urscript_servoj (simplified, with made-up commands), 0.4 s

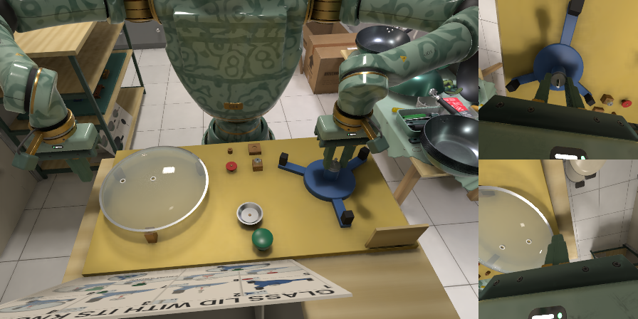R joints 114 54 -104 103 -116 100 -170, 515 -283 106, 1 0 -100, 13 -99 0, 0. L joints 113 58 -105 122 121 -98 101, 440 250 88, 0 0 -100, 14 -99 0, 27. Torso joints 234. Base. Camera 885 71 573, -67 -5 -74, -6 100 -2
right: servoj([1.9880, 0.9454, -1.8226, 1.8058, -2.0175, 1.7431, -2.9715])
right: rq_move(255)
left: servoj([1.9654, 1.0136, -1.8324, 2.1316, 2.1150, -1.7155, 1.7690])
left: rq_move(192)
set_torso([0.234])
set_base([0.000, 0.000, 0.0000])

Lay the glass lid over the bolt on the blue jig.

right: rq_move(254)
left: servoj([1.9719, 1.0144, -1.8311, 2.1321, 2.1244, -1.7213, 1.7704])
left: rq_move(170)
set_base([0.000, 0.000, 0.0002])
